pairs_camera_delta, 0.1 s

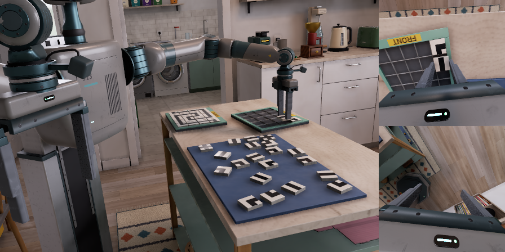R -209 102 540, 7 95 31, -45 31 -84, 128. L 424 -50 1523, 7 95 31, 33 27 -90, 47. Base. Camera 509, -7 -95 -31

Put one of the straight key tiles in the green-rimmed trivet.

R: position x=+0 y=+0 z=+0 | L: position x=+1 y=+2 z=+4 rotation rx=+0.4 ry=-1.1 rz=-0.4 grip=-10 | base forward=+0 left=+0 turn_left=+0.0
